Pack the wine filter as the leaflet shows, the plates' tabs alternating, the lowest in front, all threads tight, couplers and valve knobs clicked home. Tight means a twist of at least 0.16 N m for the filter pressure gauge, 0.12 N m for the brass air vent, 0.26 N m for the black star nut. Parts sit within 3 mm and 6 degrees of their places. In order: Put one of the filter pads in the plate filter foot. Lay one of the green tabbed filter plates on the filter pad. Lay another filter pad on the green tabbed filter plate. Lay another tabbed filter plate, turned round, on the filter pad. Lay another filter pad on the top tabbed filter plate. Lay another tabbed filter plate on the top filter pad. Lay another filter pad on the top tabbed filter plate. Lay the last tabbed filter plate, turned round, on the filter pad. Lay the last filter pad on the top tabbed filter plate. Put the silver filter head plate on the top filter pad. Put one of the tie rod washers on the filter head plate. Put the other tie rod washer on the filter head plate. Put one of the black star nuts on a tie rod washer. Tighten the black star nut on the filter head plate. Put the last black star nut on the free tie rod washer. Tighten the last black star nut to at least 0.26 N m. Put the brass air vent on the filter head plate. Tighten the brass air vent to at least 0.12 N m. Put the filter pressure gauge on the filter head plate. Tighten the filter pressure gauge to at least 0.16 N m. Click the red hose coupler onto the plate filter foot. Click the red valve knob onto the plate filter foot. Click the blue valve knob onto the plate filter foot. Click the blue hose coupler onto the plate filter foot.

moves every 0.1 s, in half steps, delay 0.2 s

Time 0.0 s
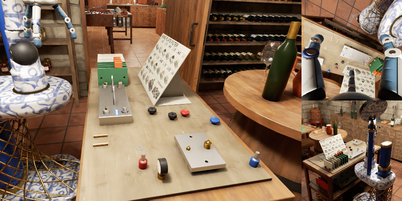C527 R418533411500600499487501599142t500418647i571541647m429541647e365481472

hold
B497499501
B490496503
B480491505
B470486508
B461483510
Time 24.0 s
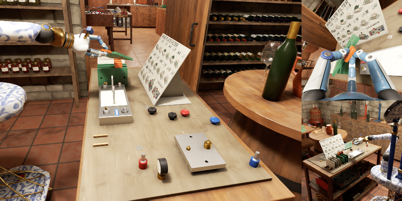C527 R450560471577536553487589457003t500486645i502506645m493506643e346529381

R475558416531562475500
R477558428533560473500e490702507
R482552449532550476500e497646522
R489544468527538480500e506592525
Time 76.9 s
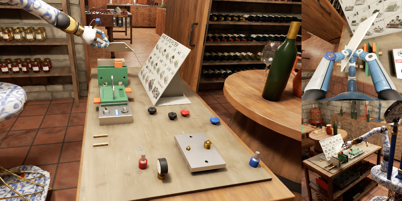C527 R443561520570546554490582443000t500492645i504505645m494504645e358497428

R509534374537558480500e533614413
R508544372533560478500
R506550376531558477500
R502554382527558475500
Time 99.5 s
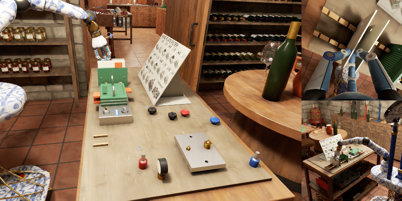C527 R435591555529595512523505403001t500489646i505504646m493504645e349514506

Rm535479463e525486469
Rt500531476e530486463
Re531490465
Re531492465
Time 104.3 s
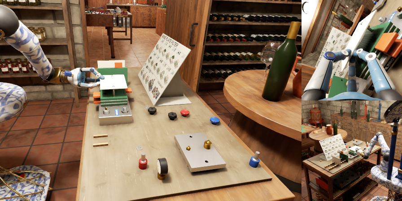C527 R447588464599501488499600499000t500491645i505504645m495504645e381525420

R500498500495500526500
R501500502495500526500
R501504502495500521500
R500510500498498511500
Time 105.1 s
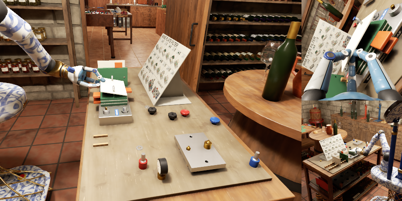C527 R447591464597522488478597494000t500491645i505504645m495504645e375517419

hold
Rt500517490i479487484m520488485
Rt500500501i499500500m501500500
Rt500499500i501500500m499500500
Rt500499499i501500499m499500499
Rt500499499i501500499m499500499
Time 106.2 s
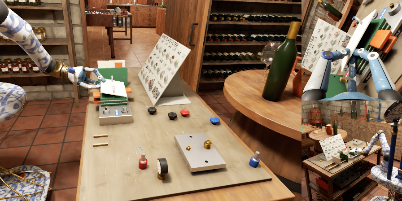C527 R447592464597522488477597494006t500487646i508506646m492506644e375517419

R493498500m499501501
R480492503
R468488504
R462488503
R471488511497496502500
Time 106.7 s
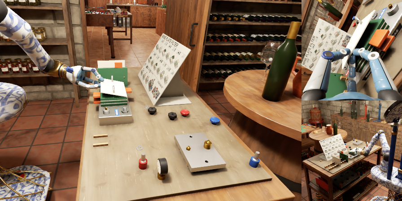C527 R444591464597523488477597494007t500487646i509507646m491507645e375516419

R488486524490490507500
R506480538482480516500t500499500i503501500m498500500
R519472556472468523500t500498501i504501501m497501501
R525466571465458531500m496501501
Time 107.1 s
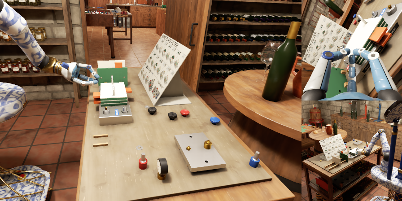C527 R440588468596525492474596488007t500487646i509507646m491507645e372512421

R528462581460452537500t500498501
R529460583460450537500m498500501
R527462577462452536500
R525466571466456535500
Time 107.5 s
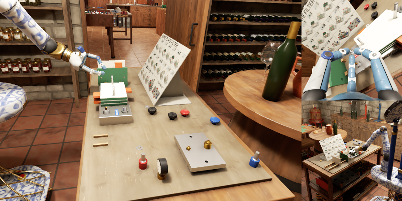C527 R445582483588546509462581455013t500485647i513507647m487508646e359498428

R524466562475462526500i501500500
R522468553480468517500
R518476541480472517500
R516480543480470520500
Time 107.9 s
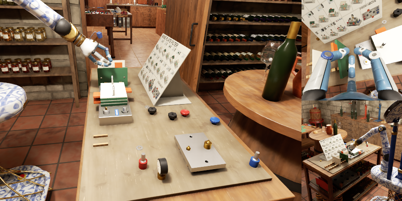C527 R450576497572566519464560428014t500485647i513507647m487508647e350490444

R521478552472462526500
R527474560463450530500
R524478557459444532500
R519484543461442531500
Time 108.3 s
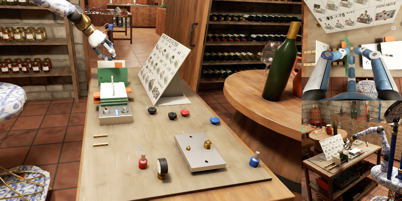C527 R453572507556580521476540411014t500485647i513507647m487508647e360496440

R511492524463446527500
R507500510465454523500
R504504502471466519500
R503508500480478513500
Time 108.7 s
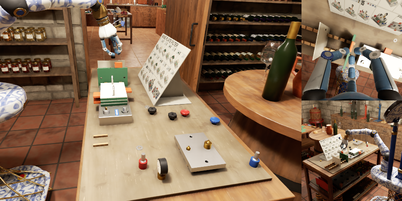C527 R456569515529595513508511401014t500485647i514507647m487508647e379512447

R504516499489488506500
R507526500
R506520498
hold
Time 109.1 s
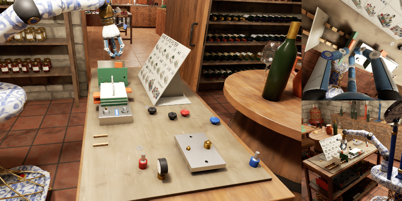C527 R456572515520598505522501402014t500485647i514507647m487508647e384520457

hold
hold
R504516499t500497500i502502500m498501500
R508532497t500493500i506504500m494504500
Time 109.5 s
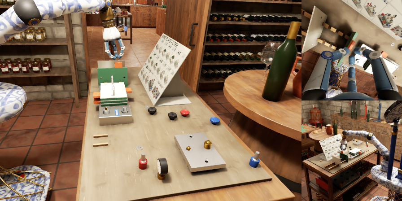C527 R457574515520598505522500402014t500485647i514507647m487508647e385521457

R508538497498500501500
R507532500
R505528504
R506524501
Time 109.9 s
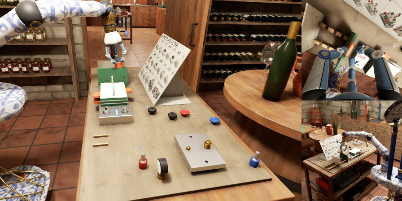C527 R458580514520598504522500402026t500478647i518511647m482511647e386523457

R502514499
hold
R500500500
hold
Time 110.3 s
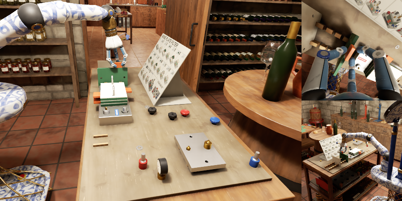C527 R459584515520598504522500402028t500478647i519511647m481511647e387525457

Rt500503500i498499500m503498500
Rt500505500i496497500m504497500
Rt500505500m504497500
Rt500505500i495497500m505497500
Rt500505500i495498500m505497500
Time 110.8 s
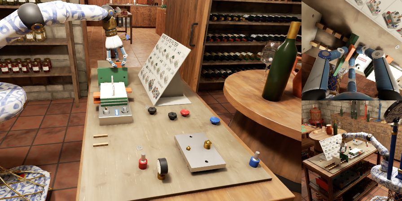C527 R459584515520598504522500402022t500481647i517510647m483510647e387525457

Rt500505500i495498500m505497500
Rt500500499i495497500m501499500
Ri495496499
Ri494496499
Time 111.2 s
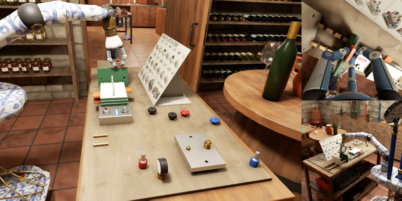C527 R459584515520598504522500402014t500485648i513508647m487508648e387525457

Ri494496499m500500499
Rt500501500i495496499
Rt500501500m501499499
Rt500514493i484489488m517490490
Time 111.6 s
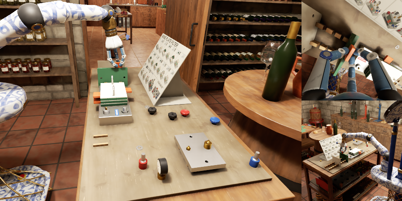C527 R459584515520598504522500402012t500482647i508506648m487507647e387525457

Rt500526484i470482473m531482476
R500496500t500534476i464477459m536479464
R497476500i466478462m533480466
R493456498t500532478i466478462
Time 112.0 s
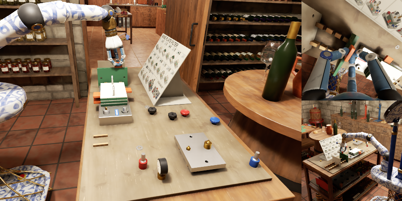C527 R459584515520598504522500402003t500484646i504504645m494504644e387525457

R492448496502500499500
R493448490503502498500
R491454472512504493500
R488460447526506488500
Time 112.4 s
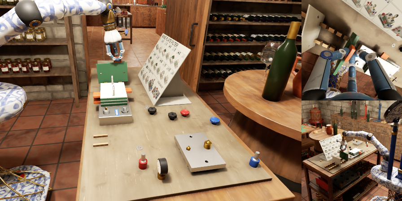C527 R458576514521598505522500402003t500485645i504505645m494505644e386522457

R485460412541508482500
R481458390553510478500
R477458375562512479500
R477462368566514481500
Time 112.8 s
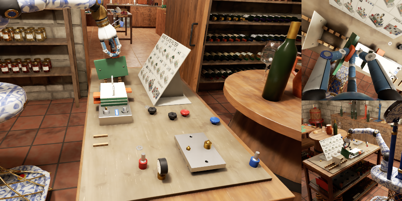C527 R456568502531592524518519403003t500485645i504505645m494505644e378512437

R479468364567516483500
R479472361567516486500
R479480361566518488500
R481490363566520491500e411654369
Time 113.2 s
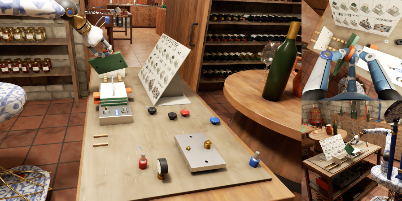C527 R452560476547568556514557419003t500485645i504505645m494505644e357513400

R481500363562524494500e414666397
R482508364559526496500
R483518366555530497500
R484530370550534498500
